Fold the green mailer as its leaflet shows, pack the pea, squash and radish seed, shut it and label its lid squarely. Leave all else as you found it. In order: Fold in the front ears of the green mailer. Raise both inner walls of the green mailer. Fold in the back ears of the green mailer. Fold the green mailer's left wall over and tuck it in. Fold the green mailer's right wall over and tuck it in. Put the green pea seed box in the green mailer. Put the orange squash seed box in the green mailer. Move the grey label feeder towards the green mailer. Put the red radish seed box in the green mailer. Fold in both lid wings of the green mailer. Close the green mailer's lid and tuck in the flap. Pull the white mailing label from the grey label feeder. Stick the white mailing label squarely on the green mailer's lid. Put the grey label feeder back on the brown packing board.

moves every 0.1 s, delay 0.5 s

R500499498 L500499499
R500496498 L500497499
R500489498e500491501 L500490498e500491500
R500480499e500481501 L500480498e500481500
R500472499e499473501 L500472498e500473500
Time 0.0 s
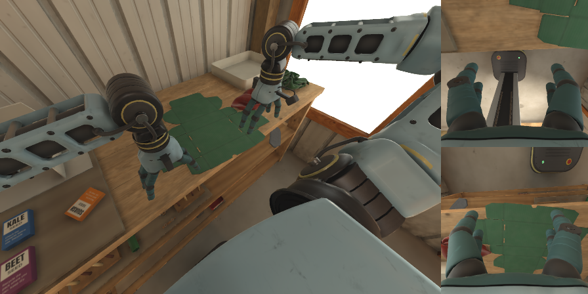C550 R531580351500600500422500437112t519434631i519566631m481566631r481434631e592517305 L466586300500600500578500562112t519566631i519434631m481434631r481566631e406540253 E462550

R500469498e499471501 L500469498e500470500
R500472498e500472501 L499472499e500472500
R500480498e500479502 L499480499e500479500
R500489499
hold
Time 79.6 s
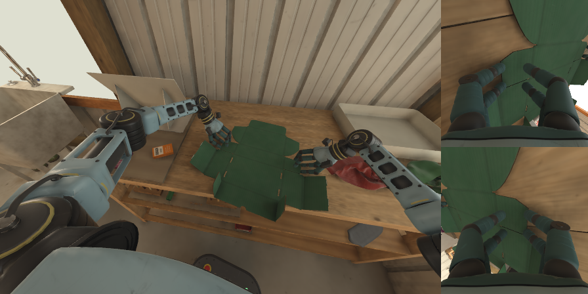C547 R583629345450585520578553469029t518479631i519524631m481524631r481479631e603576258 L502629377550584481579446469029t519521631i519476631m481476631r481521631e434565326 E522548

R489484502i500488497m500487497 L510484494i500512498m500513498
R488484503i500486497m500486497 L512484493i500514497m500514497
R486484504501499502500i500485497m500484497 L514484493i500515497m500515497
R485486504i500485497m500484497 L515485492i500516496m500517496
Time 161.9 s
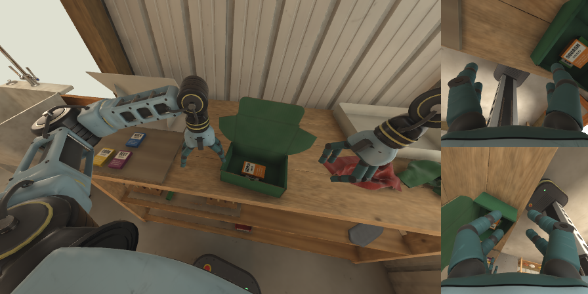C547 R578587312476597508519513403040t518472631i519528631m481528631r481472631e620545237 L483596328500600500599500515112t519566631i519434631m481434631r481566631e409557317 E522548

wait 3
R499497499e500497501 L499497499e500497500
R500491499e500491501 L499491500e500491500
R500482499e500482501 L499482500e500481500
R500472499e500473501 L499473499e501473500
R499465499e499468501 L499465499e501467500
R499462499e499466502 L500462498e502466501
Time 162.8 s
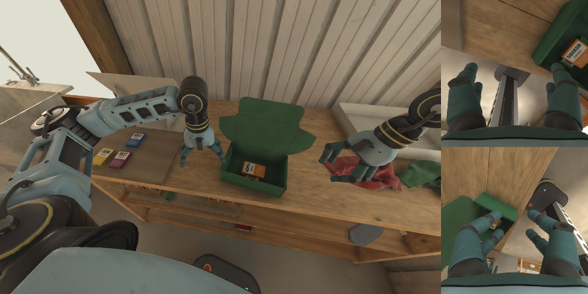C547 R578587312476597508519513403040t518472631i519528631m481528631r481472631e620545237 L482596328500600500599500515112t519566631i519434631m481434631r481566631e409557317 E522548

R499463499e499466502 L500463499e502467501
R500469499e500468501 L500469499e501469501
R500478499e500475500 L500478499e500475500
hold
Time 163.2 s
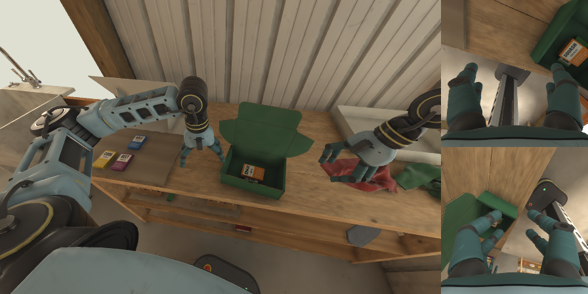C548 R578587312476597508519513403040t518472631i519528631m481528631r481472631e620545237 L482596328500600500599500515112t519566631i519434631m481434631r481566631e408557316 E522548

hold
hold
hold
hold
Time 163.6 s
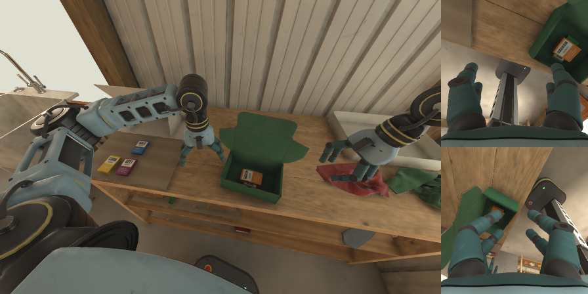C547 R578587312476597508519513403040t518472631i519528631m481528631r481472631e620545237 L482596328500600500599500515112t519566631i519434631m481434631r481566631e409557317 E522548

B499501498
B497505493
R499499498 B493510484
B488517475
B484523467
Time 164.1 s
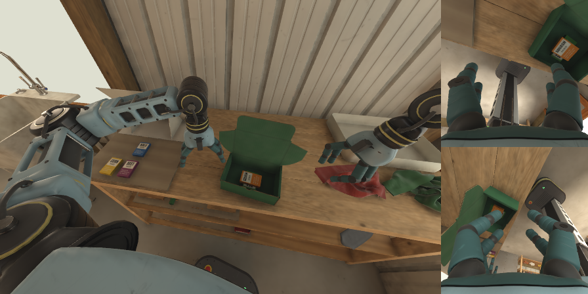C547 R578587312476597508519513403040t518472631i519528631m481528631r481472631e620545237 L482596328500600500599500515112t519566631i519434631m481434631r481566631e408557316 E522548

B481528459
B478533451
B475538444
L499500500 B472543437
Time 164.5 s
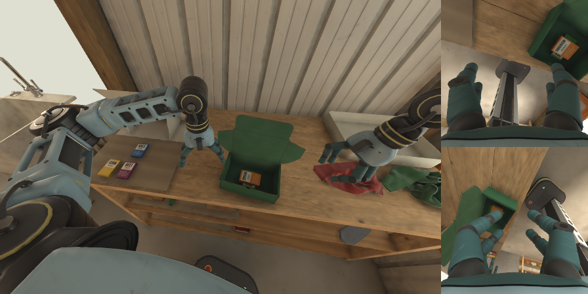C548 R578588311476597508519513403040t518472631i519528631m481528631r481472631e619545236 L482596328500600500599500515112t519566631i519434631m481434631r481566631e407557316 E522548

B470547431
B467551426
B466554422
B464556418
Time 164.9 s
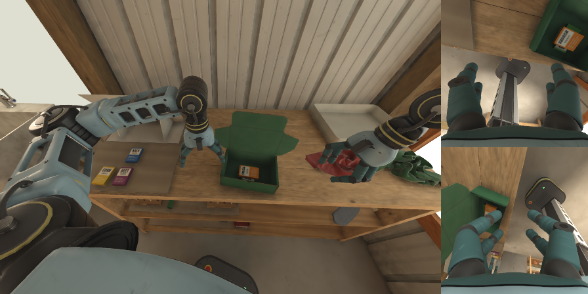C547 R578587312476597508519513403040t518472631i519528631m481528631r481472631e621545240 L482596328500600500599500515112t519566631i519434631m481434631r481566631e408557315 E522548

B464558415
B463560413
B463561412
B462561411
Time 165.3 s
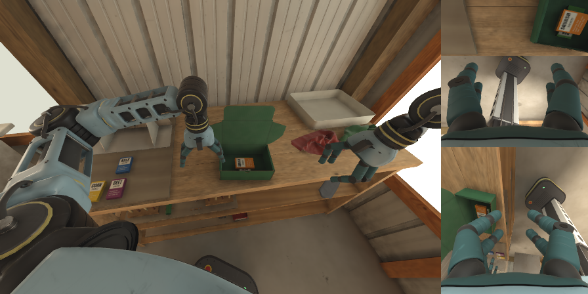C547 R578587312476597508519513403040t518472631i519528631m481528631r481472631e619545237 L482596328500600500599500515112t519566631i519434631m481434631r481566631e408557317 E522548

B462561412
B463560414
B464558417
B466555420
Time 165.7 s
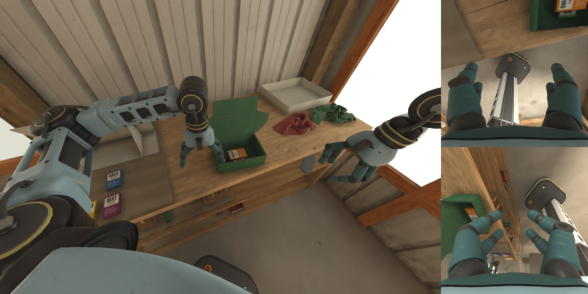C547 R578587312476597508519513403040t518472631i519528631m481528631r481472631e619545237 L482596328500600500599500515112t519566631i519434631m481434631r481566631e408557317 E522548

B467552423
B469548428
B471544434
B474540441
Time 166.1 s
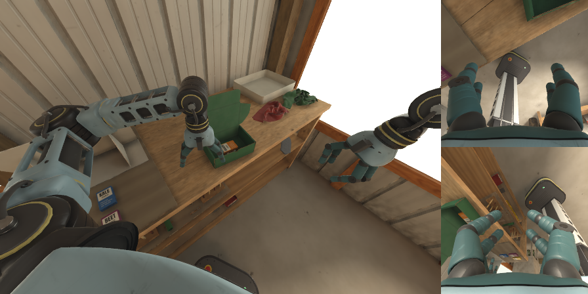C547 R578587312476597508519513403040t518472631i519528631m481528631r481472631e623545242 L482596328500600500599500515112t519566631i519434631m481434631r481566631e409557316 E522548

B477536448
B480531455
B483525463
B486519471
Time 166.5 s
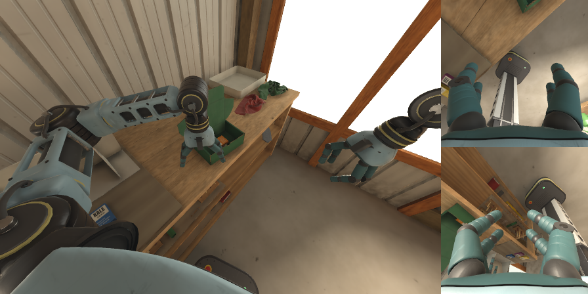C547 R578587312476597508519513403040t518472631i519528631m481528631r481472631e620545237 L482596328500600500599500515112t519566631i519434631m481434631r481566631e409557317 E522548

B490513480
B495507489
hold
hold
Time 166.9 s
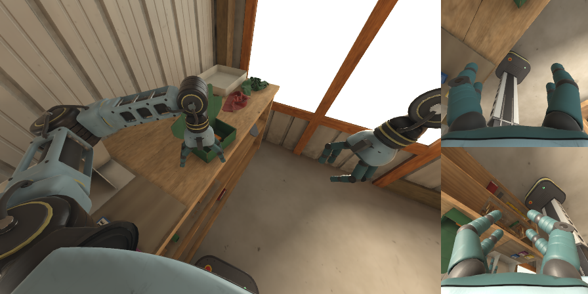C547 R579587312476597508519513403040t518472631i519528631m481528631r481472631e621545239 L483596328500600500599500515112t519566631i519434631m481434631r481566631e410557316 E522548

hold
hold
hold
hold
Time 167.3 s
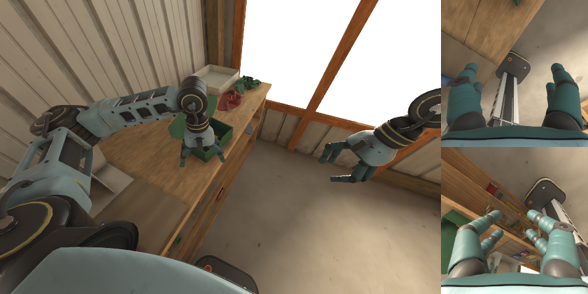C547 R578587312476597508519513403040t518472631i519528631m481528631r481472631e620545237 L482596328500600500599500515112t519566631i519434631m481434631r481566631e409557317 E522548

hold
hold
E501500
E516498
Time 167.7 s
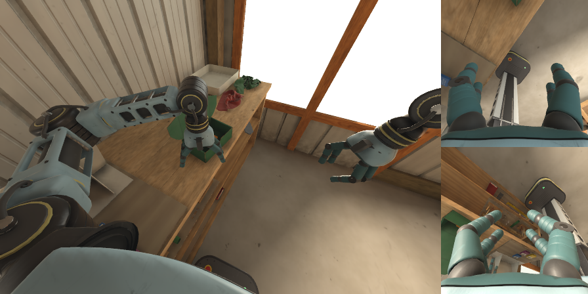C548 R578587312476597508519513403040t518472631i519528631m481528631r481472631e620545237 L482596328500600500599500515112t519566631i519434631m481434631r481566631e408557316 E522548

E545493
E580487
E608483
E619481
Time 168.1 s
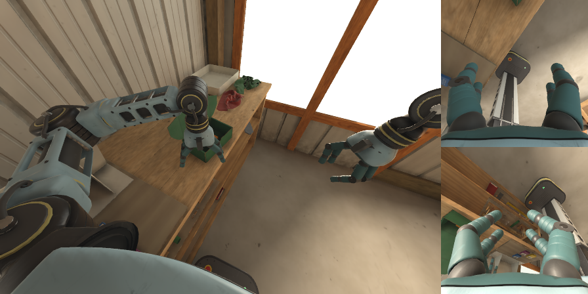C548 R578587312476597508519513403040t518472631i519528631m481528631r481472631e620545237 L482596328500600500599500515112t519566631i519434631m481434631r481566631e408557316 E522548

E609483
E581487
hold
hold
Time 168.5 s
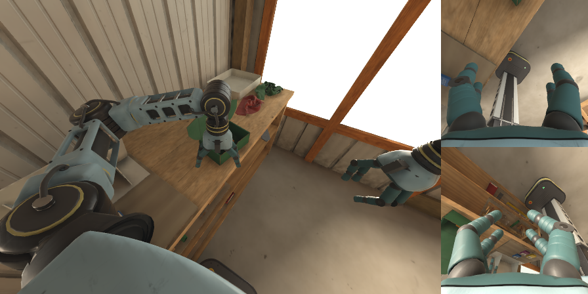C545 R599588282479597515488513402040t518472631i519528631m481528631r481472631e615546198 L513597328500600500599500484112t519566631i519434631m481434631r481566631e439558340 E540545

hold
hold
hold
hold
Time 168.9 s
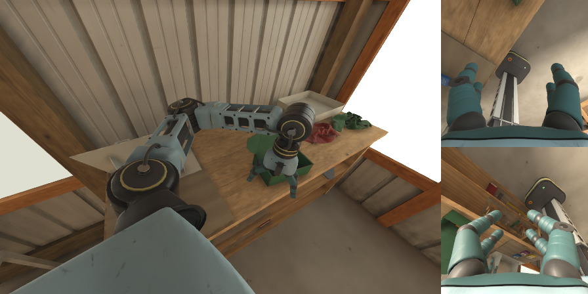C542 R609589247485597521457513410040t518472631i519528631m481528631r481472631e598547162 L542598318500600500588500453112t519566631i519434631m481434631r481566631e476559352 E559542

hold
L487496520504497497500
L475493541507494495500
L465491559510492493500
L460490567512491492500
L459490569512490492500
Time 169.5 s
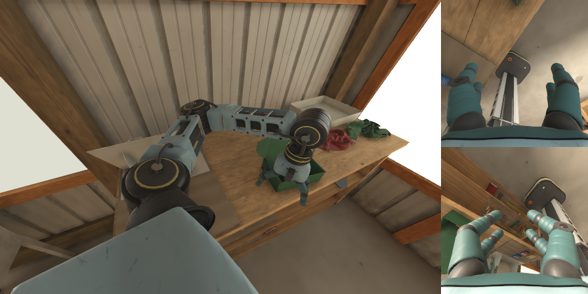C541 R610589244486597521455513412040t518472631i519528631m481528631r481472631e596547160 L544598316500600500587500451112t519566631i519434631m481434631r481566631e479559353 E560542

L459490570513490493500
L461490571512489494500
L462489571511488495500
L464489573510487497500
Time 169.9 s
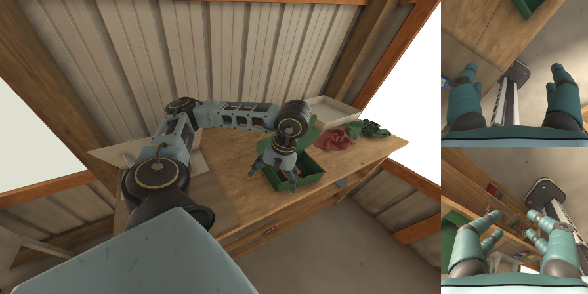C541 R610589244486597521455513412040t518472631i519528631m481528631r481472631e596547160 L535596333507599510591498458112t519566631i519434631m481434631r481566631e463556353 E560542

L466490574509485500500
L469490575507484502500
L471491576506483504500
L473491576505482505500
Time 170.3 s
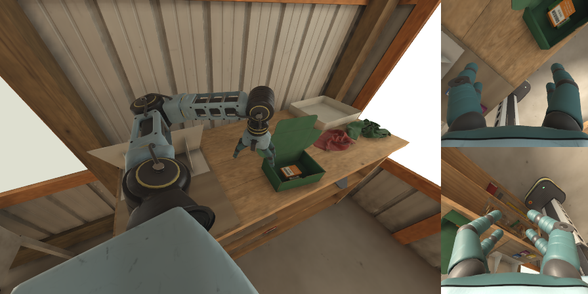C541 R610589244486597521455513412040t518472631i519528631m481528631r481472631e596547160 L525593353511597521594496467112t519566631i519434631m481434631r481566631e443552347 E560542

L473492576504481505500
L472492575504481505500
L468493572504481505500
L458497563504483505500
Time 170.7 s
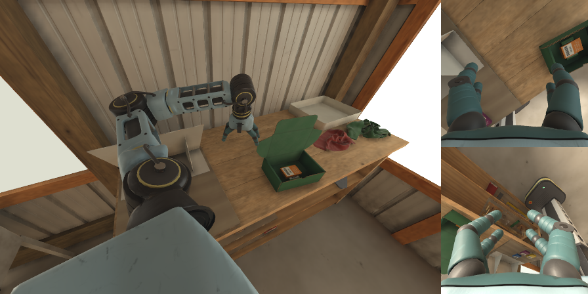C541 R610589244486597521455513412040t518472631i519528631m481528631r481472631e597547160 L514590378506595530599499484112t519566631i519434631m481434631r481566631e437550344 E560542

L446502550504484504500
L434507530503487502500e474494487
L426511513502490500500e461491477
L421514499501492499500e452491468
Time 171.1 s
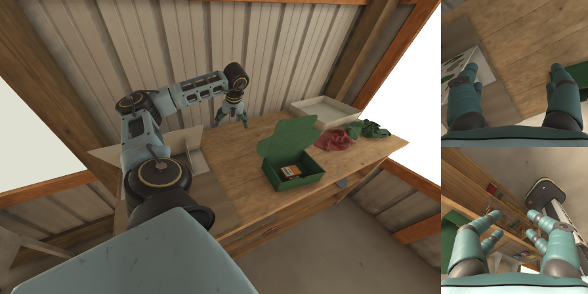C541 R610589244486597521455513412040t518472631i519528631m481528631r481472631e596547160 L506588399496594533600504501112t519566631i519434631m481434631r481566631e442551346 E560542

L420516491501493499500e452490463
L420517488500494499500
L421517487500494499500
L421517488500495499500
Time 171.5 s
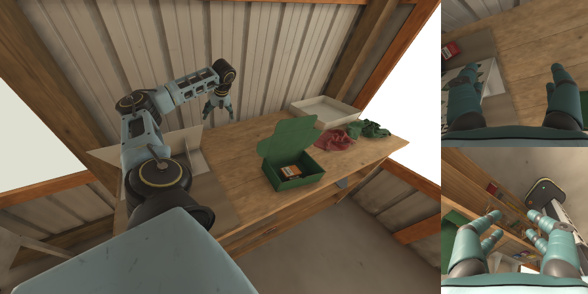C541 R610589244486597521455513411040t518472631i519528631m481528631r481472631e596547159 L485590411488593534598506517112t519566631i519434631m481434631r481566631e437550343 E560542

L421517488500495499500
L420517487500495498500e473496460
L419516487500494498500e476501461
L420516487500494498500e480504465
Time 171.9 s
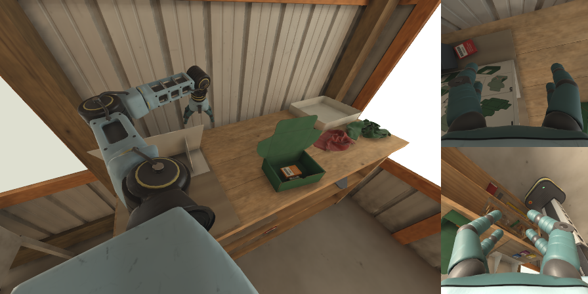C541 R610589244486597521455513411040t518472631i519528631m481528631r481472631e597547160 L461595409487593534597505523112t519566631i519434631m481434631r481566631e423547331 E560542

L420516487500494499500e484505470
L420517487500494499500e487505473
L420517487500495499500e489509476
L420517487500495499500
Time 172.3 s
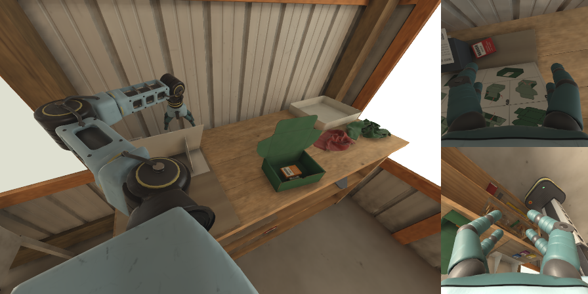C541 R610589244486597521455513411040t518472631i519528631m481528631r481472631e597547160 L440600406487593533596503528112t519566631i519434631m481434631r481566631e413545318 E560542

L421516487500495499500
L424516488500495499500
L431514489500495500500
L446510491500496500500e499512498
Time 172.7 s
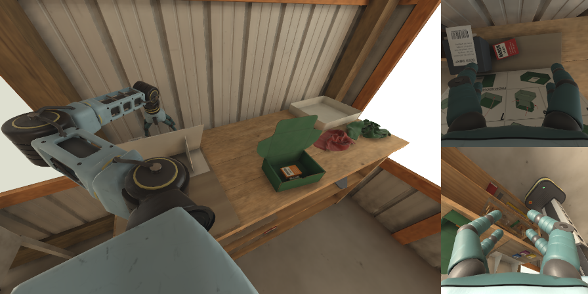C541 R610589245486597521455513411040t518472631i519528631m481528631r481472631e597547160 L413606402487594532594501534112t519566631i519434631m481434631r481566631e409547309 E560542

L464507493e500508499
L481503496e500506500
L491501497
hold
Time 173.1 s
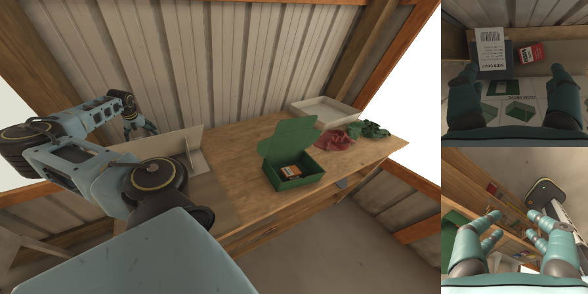C541 R610589245486597521455513412040t518472631i519528631m481528631r481472631e597547160 L391611398487594531592500538112t519566631i519434631m481434631r481566631e408550306 E560542

hold
hold
hold
hold
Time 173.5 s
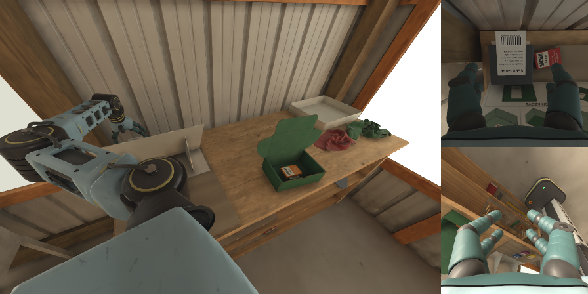C541 R610589245486597521455513411040t518472631i519528631m481528631r481472631e597547160 L384612397487594531592500540112t519566631i519434631m481434631r481566631e407552306 E560542

hold
L501498498
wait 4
Le501490501
Le504473504
Le507461510
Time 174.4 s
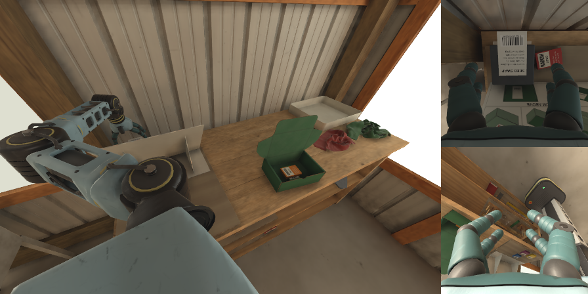C541 R610589245486597521455513411040t518472631i519528631m481528631r481472631e597547160 L384612397486594531592500540112t519566631i519434631m481434631r481566631e407552306 E560542

Le512453513
Le517452517
Le521454520
L499499499501499500500e524459522
Le526464522
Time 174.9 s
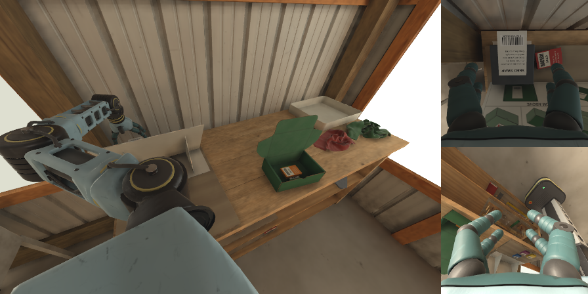C541 R610589245486597521455513412040t518472631i519528631m481528631r481472631e597547160 L384612397486594531592500540112t519566631i519434631m481434631r481566631e408546307 E560542

Le527470524
Le527475524
Le528480525
L499498498e527484524
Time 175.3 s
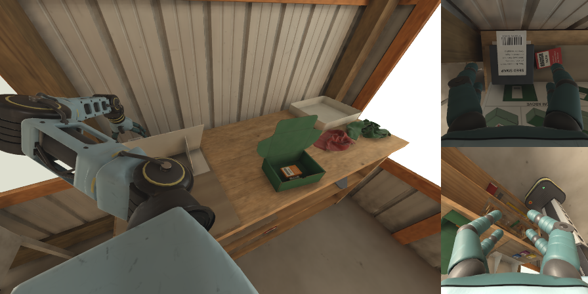C541 R610589245486597521455513411040t518472631i519528631m481528631r481472631e597547160 L384612397486594531592500540112t519566631i519434631m481434631r481566631e414532312 E560542

Le526488523
hold
hold
hold
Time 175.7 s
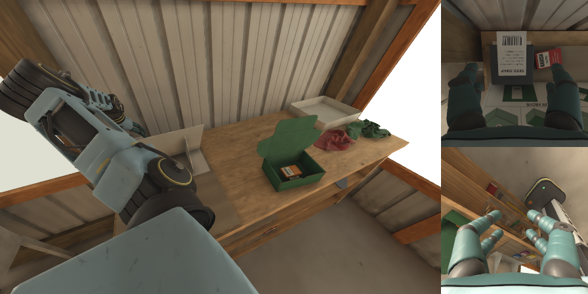C541 R610589245486597521455513412040t518472631i519528631m481528631r481472631e597547160 L384612397486594531592500540112t519566631i519434631m481434631r481566631e421524320 E560542

hold
hold
L500499499
hold
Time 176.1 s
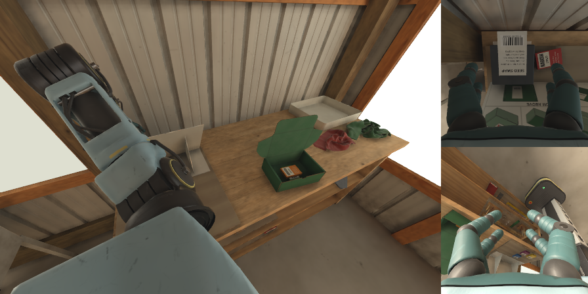C541 R610589244486597521455513412040t518472631i519528631m481528631r481472631e597547160 L384612397486594531592500540112t519566631i519434631m481434631r481566631e428521325 E560542

Lt500501499i500499499m500499500r500501499
Lt500508496i500492496m500492497r500508496
Lt500518490i500482490m500482491r500518490
Lt500524485i500476485m500476485r500524485
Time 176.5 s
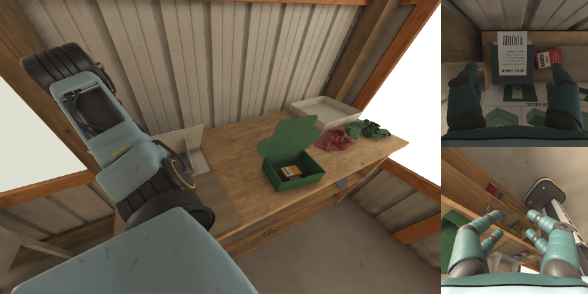C541 R610589245486597521455513411040t518472631i519528631m481528631r481472631e597547160 L384612397486594531591500540112t519566631i519434631m481434631r481566631e428521325 E560542

Lt500520486i500479485m500479485r500521485
hold
hold
hold
hold
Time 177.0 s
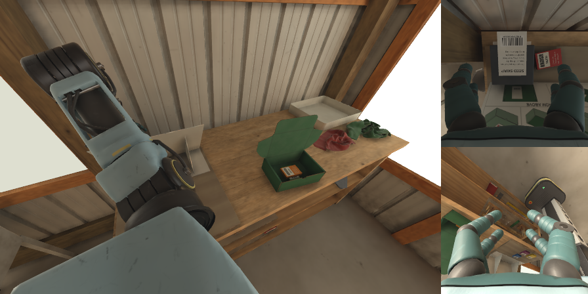C541 R610589245486597521455513411040t518472631i519528631m481528631r481472631e597547160 L384612397486594531591500540112t519584622i519418623m481418623r481582623e428521325 E560542

L498508500t500488508i500512508m500512508r500488508
L497518502t500487509i500513509m500513509r500487509
L495526504i500512507m500511506r500487508
L495530506500499500500t500497501i500504502m500508504r500495502
L494531506t500498501i500503502m500503501r500497502
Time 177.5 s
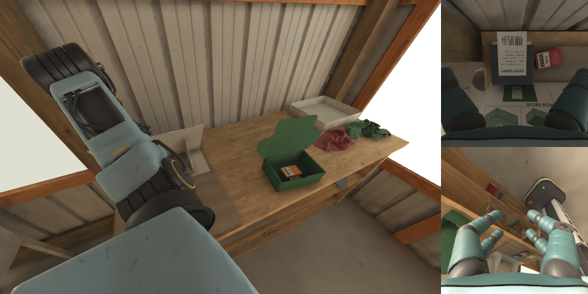C541 R610589245486597521455513411040t518472631i519528631m481528631r481472631e597547160 L384612397486594531591500540112t519594613i519406613m481406613r481594613e428521325 E560542

L495531506t500497501i500503502m500503502r500497502
L495529505t500500499i500502501m500503502r500498502
L496526504t500495502i500508504m500509505r500491505
L497520503t500498501i500504502m500502501r500497501
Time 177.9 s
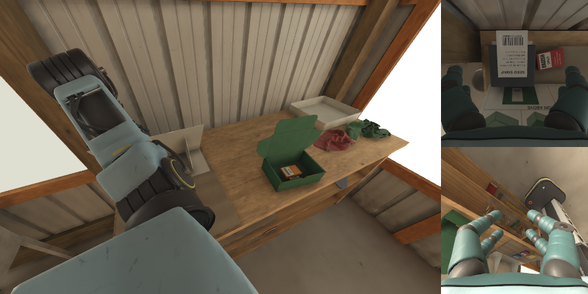C541 R610589245486597521455513412040t518472631i519528631m481528631r481472631e597547160 L383617398487594531592500540112t519582622i519418621m481418621r481581622e427526328 E560542

L497513502t500495503i500508504m500506503r500493503
Lt500492504i500512505m500511504r500489504
Lt500492504i500513505m500512505r500488505
Lt500504499i500493497m500493497r500507497
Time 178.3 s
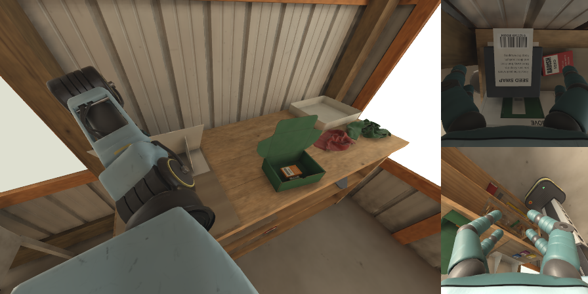C541 R610589244486597521455513412040t518472631i519528631m481528631r481472631e597547160 L382628400487594531591500541112t519579622i519422623m481423625r481577624e426534331 E560542

Lm500488495r500512495
L500500499500499500500m500489494r500512494
Lm500495497r500505497
Lm500499499r500501499
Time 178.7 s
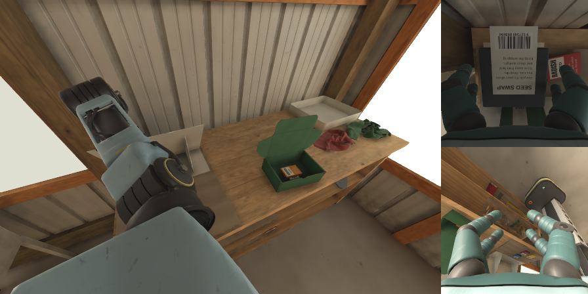C541 R610589244486597521455513411040t518472631i519528631m481528631r481472631e597547160 L381631401486594531591500541112t519571627i519433629m481432628r481567629e426537332 E560542

hold
L499500498
L499504498498500499500
L499510498496500498500
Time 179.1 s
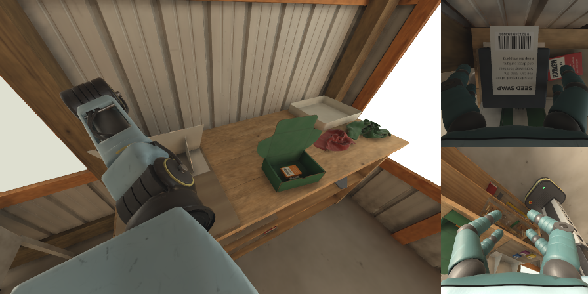C541 R610589244486597521455513411040t518472631i519528631m481528631r481472631e597547160 L381631401486594531591500541112t519578624i519423625m481422624r481578624e426538332 E560542

L499515498494500497500
L500516499494500497500
L501512500495500498500
hold
hold
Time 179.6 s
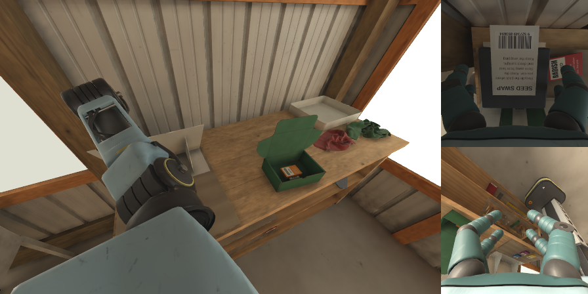C541 R610589244486597521455513412040t518472631i519528631m481528631r481472631e597547160 L381633401487595529591500542112t519578624i519422624m481422623r481578624e426539333 E560542

Lt500492505i500507504m500506504r500495504
Lt500486507i500513507m500512507r500489507
Lt500486506i500513506m500503502r500488507
Lt500499500i500499500m500502501r500498501
